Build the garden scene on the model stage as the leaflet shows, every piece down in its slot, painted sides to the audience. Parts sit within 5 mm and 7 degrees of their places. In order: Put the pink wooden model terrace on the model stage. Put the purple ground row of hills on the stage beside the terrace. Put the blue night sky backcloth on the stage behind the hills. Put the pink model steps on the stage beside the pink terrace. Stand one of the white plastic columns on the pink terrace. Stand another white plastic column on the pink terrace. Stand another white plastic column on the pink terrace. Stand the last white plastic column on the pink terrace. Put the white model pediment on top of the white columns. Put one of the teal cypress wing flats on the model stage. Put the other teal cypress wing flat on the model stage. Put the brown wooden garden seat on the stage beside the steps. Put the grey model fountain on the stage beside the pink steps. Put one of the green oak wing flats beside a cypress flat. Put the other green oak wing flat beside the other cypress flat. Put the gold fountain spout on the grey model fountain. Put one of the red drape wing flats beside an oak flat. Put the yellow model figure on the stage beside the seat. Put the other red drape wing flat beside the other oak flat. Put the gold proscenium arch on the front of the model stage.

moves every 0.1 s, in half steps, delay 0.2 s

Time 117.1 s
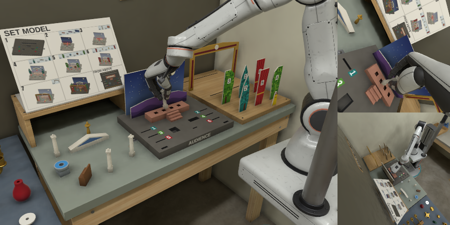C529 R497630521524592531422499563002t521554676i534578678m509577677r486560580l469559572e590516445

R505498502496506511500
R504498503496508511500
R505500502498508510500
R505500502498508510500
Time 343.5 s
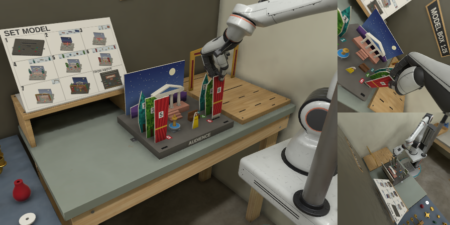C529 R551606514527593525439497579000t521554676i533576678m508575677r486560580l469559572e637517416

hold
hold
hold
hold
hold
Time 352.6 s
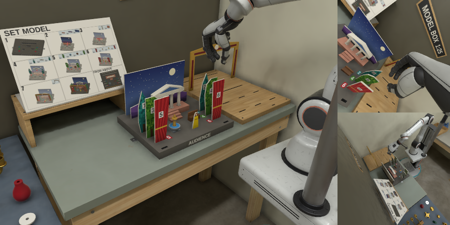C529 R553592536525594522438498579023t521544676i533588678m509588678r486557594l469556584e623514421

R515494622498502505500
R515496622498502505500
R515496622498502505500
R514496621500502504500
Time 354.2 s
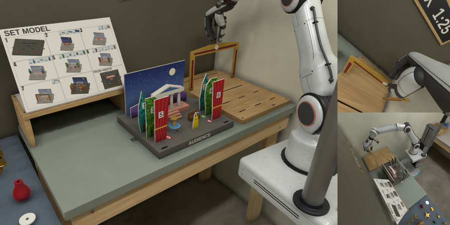C529 R562593614516598511441500580023t521544676i533588678m509589678r486557594l469556584e601528483

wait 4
R501498497
R500496496
hold
hold
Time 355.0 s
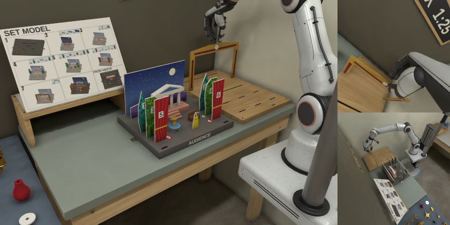C529 R562593614516598511441500581023t521544676i533588678m509589678r486557594l469556584e601528483

hold
R503522496
R502542495498500501500
R502546495
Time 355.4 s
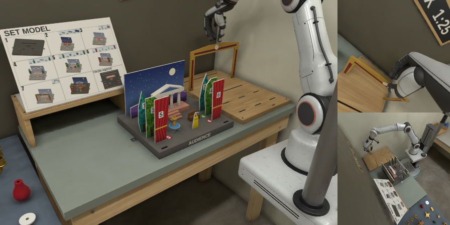C529 R561593614516598512441500580023t521544676i533588678m509589678r486557594l469556584e601528482

R501534497
R501518497
hold
hold
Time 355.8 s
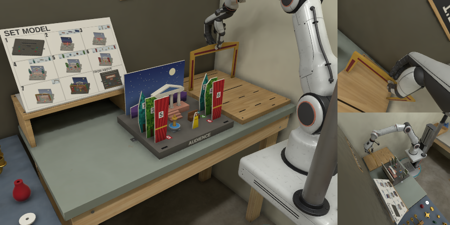C529 R562602613515598511441501580023t521544676i533588678m509589678r486557594l469556584e601529483

hold
hold
R502498499
R503500501
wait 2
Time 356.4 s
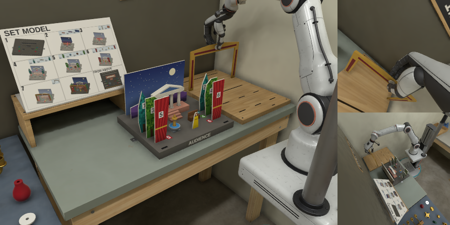C529 R562603613515598511441501580023t521544676i533588678m509589678r486557594l469556584e601529483

hold
Rt500502500i500498500m500498500
Rt500504500i500496500m500495500
Ri500496500
Rt500504500i500496500m500495500
Rt500503500i500496500m500495500
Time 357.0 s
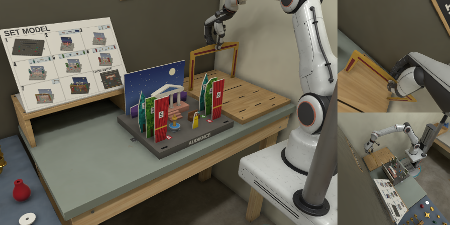C529 R562603614515598511441501580016t522547676i533585678m509584678r486557594l469556584e601529483

Rt500503500i500495500m500495500
Rt500503500i500495500m500495500
Rt500503500i500495500m500495500
Rt500499500i500495500m501500500
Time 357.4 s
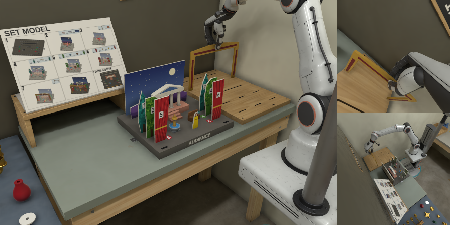C529 R562603614515598511441501580007t522551676i534579678m509579678r486557594l469556584e601529483

Rt500501500i500499500m500499500
Rt500508498i499498499m500497498r500500498l501500499
Rt501515496i499496498m499494497r500500496l501501496
R502496499t501517494i498493497m499492496r500500496
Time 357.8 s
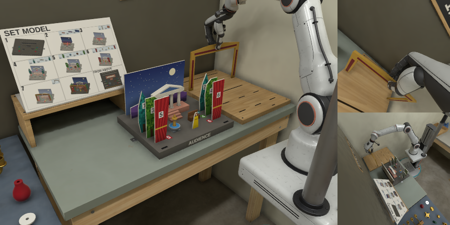C529 R562603613515598511441501580005t522551677i534577678m509577678r486557593l470556584e601529483

R502480499r500500496l501501496
R501458497i498492497m500491496r500500496l501501497
R501430497t502515495r500501496l501501497
R501410497r500501496l500501497
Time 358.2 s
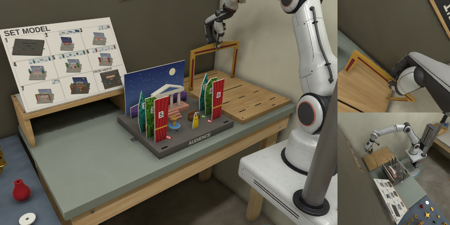C529 R562599614515598511441501580003t521553676i533577678m509577678r486557588l470557579e601528483

R503394492
R501390479r500501496l500501497
R499398453
R500414424500500500500i499492497r499501497l500501497
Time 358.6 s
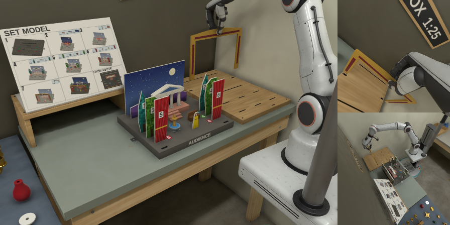C529 R562578612515598511441500581003t522553676i533577678m510576678r486558584l470558576e602528482

R499438400t501516495r499502498
R495458388500500500500
R491470384500500500500
R490472382500500500500r500502499
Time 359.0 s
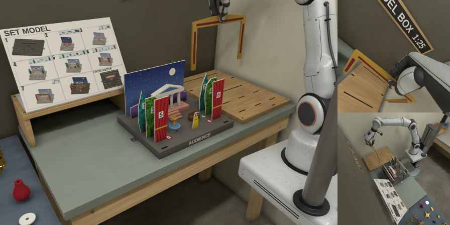C529 R561564592515598512441499581003t522553676i534577678m510576678r486560580l469559573e605518464

R486470384
R482470384
R477470384498500501500
R474470386
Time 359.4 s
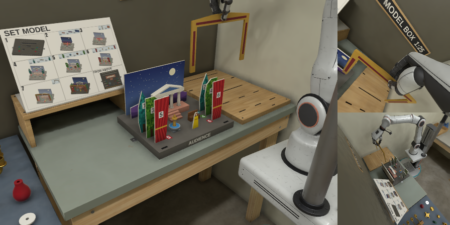C529 R558557567514598514441498581003t522553676i534577678m510576678r486561580l469559573e611513441

R469468386
R464468388
R460468390498500501500
R458470389
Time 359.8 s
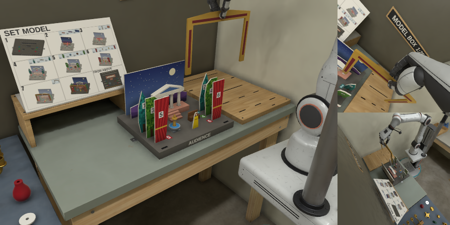C529 R551551543514598514441497581003t522553676i534577678m510576678r486561580l469559573e619513426

R458472389
R456474390
R458480389498498501500
R458488389
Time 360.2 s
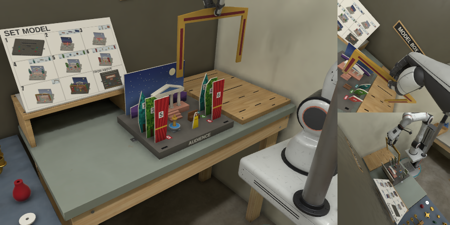C529 R541544520514598515442496581003t522553676i534577678m510576678r486561580l469559573e629515420

R460502386
R465520390498500501500
R472550404
R482578424
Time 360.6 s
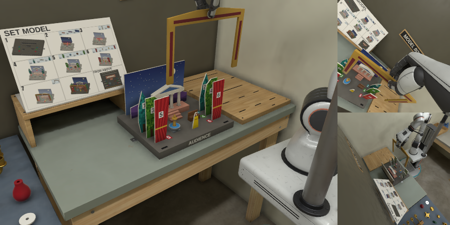C529 R533545496513598517442494581003t522553676i534577678m510576678r486561580l469559573e638516424

R490602454
R495614478
R498622492
R500618500
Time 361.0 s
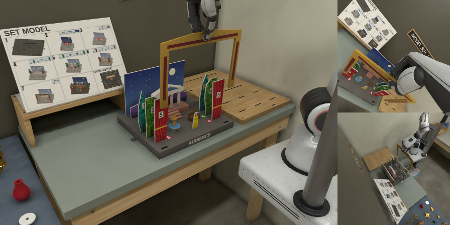C529 R530565485513598516442494581003t522553676i534577678m510576678r486561580l469559573e644518426

R501610502
R500598500499498503500
R502574499
R503548501
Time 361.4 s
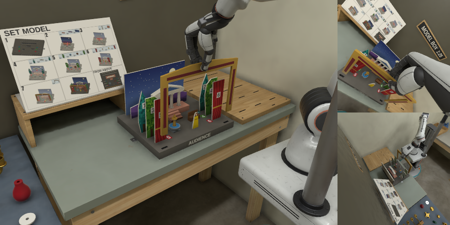C529 R530589485513598516441495581003t522553676i534577678m510576678r486561580l469559573e645518426

R501522502
R500508500
hold
hold
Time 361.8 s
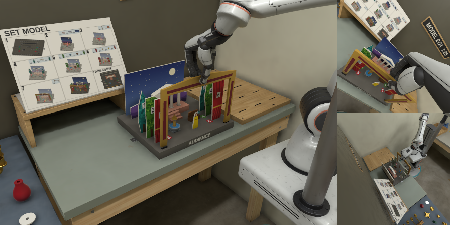C529 R530596485513598516441494581003t522553676i534577678m510576678r486561580l469559573e644518426

hold
hold
hold
R502500504
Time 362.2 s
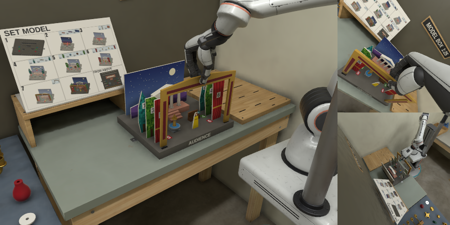C529 R530596485512598516441494581003t522553676i534577678m510576678r486561580l469559573e644518426

hold
hold
hold
hold
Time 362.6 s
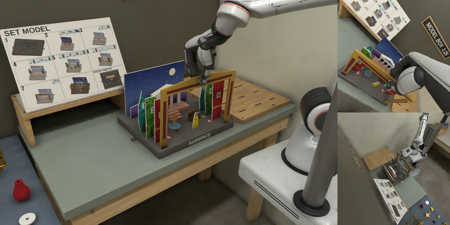C529 R530596485512598516441494581003t522553676i534577678m510576678r486561580l469559573e644518426

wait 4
R501498502499498498500
R499500503498496496500
hold
R498498501
hold
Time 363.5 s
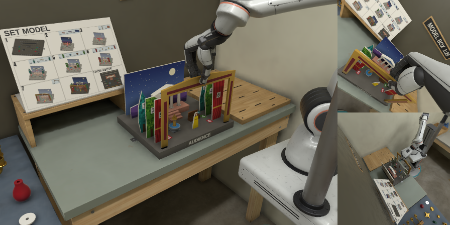C529 R530596485514598515440496580003t522553676i534577678m510576678r486561580l469559573e643518426

hold
hold
hold
hold
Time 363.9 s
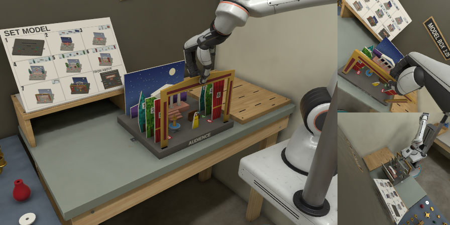C529 R529596485514598515440496580003t522553676i534577678m510576678r486561580l469559573e643518426

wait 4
R503502501
R503504501
R503504501
R501504502
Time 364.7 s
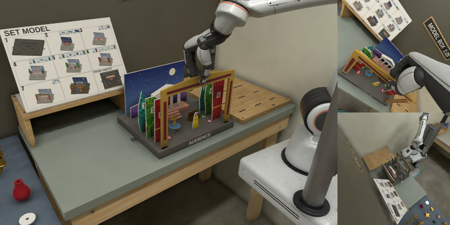C529 R529596485514598515440496580003t522553676i534577678m510576678r486561580l469559573e643518426

hold
R502502499
R502502499
R503504501
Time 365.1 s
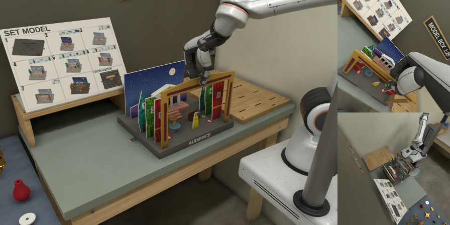C529 R529597485514598515440496580003t522553676i534577678m510576678r486561580l469559573e643518426

R501506502
R501506502
R500508500
R502510499
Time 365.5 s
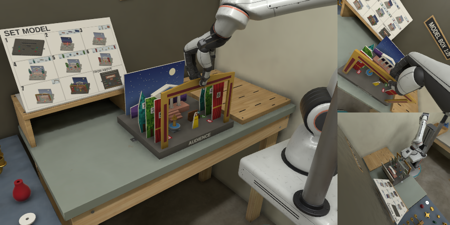C529 R529598485514598515440496580003t522553676i534577678m510576678r486561580l469559573e643518426

R503510501
R501508502
R501506502
hold
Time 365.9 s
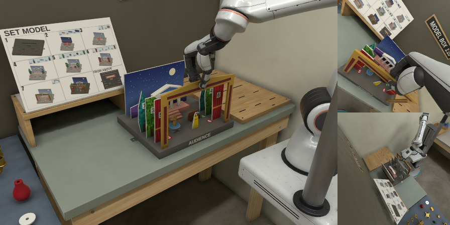C529 R530601485514598515440496580003t522553676i534577678m510576678r486561580l469559573e642517426

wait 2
Rt500508498i499496499m499496498
Rt501500500i500499500m500499500
Rt500499500i500501500m500501500
Rt500499500i500502500m500502500
Rt500499500i500503500m500503500
Rt500498500i500503500m500503500
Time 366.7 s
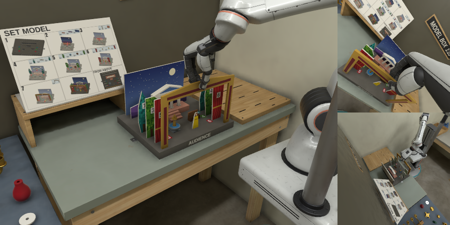C529 R529601485514598515440496580006t522550677i534578678m510578678r486561580l469559573e642517426

Rt500492500i500510500m500510500r500497504l501498503
Rt500487500i500514500m500515500r500498504l501496505
Rt500484500i500517500m500517500r500497509l501498507
Rt499490500r500499506l500499505
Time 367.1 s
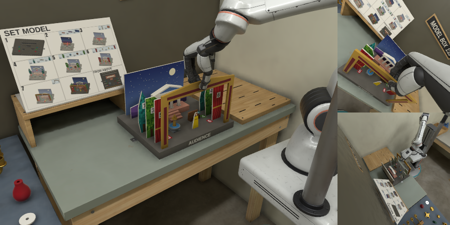C529 R529601485514598515440496580019t522545677i534585678m510585678r486559582l469558574e642517426

hold
Rm499502500r500500503l500500502
Rr500500503l501500502
Rr500500503l501500502
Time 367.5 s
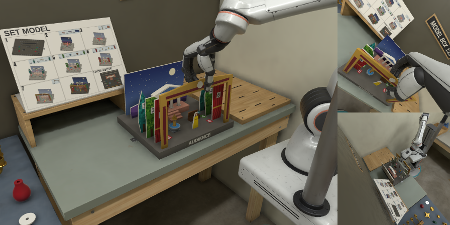C529 R529601485514598515440496580045t521533677i534600678m510599678r486558589l469556580e642517426

Rr500500503l501500502
Rr500499502l500500502
hold
R500496500
R500484500
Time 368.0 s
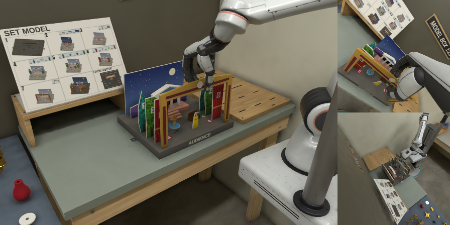C529 R529601485514598515440496580046t521533677i534600678m509600678r486557594l469556584e642517426

R503466501
R504438498
R508412494
R519410475
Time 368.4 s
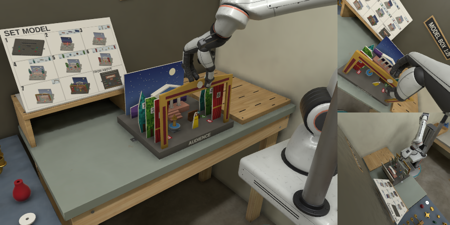C529 R530594485514598515440496580046t521533677i534600678m509600678r486557594l469556584e644518426

R539430449501500497500
R548458440
R543484447499500498500
R526498467
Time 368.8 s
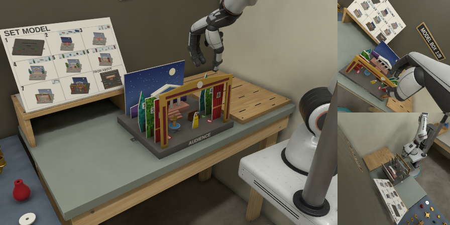C529 R536579476513598517440495580046t521533677i534600678m509600678r486557594l469556584e654522428

R511502486
hold
hold
hold
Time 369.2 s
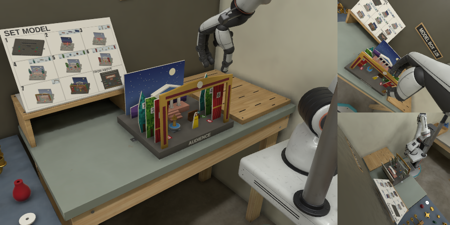C529 R540579471514598516440496580046t521533677i534600678m509600678r486557594l469556584e657524431

hold
hold
hold
hold
